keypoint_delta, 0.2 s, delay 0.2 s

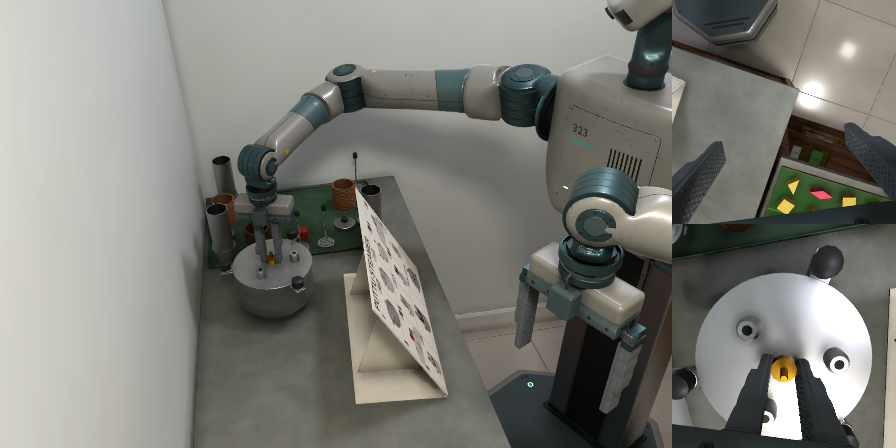R -205 916 1173, 0 100 0, 99 0 -17, 25. L 270 651 565, 0 100 0, 57 0 -82, 128. Base. Camera 1050, -3 58 82, 100 5 0

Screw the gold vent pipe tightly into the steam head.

R500501499500500457500500544 L500500500 B500500500
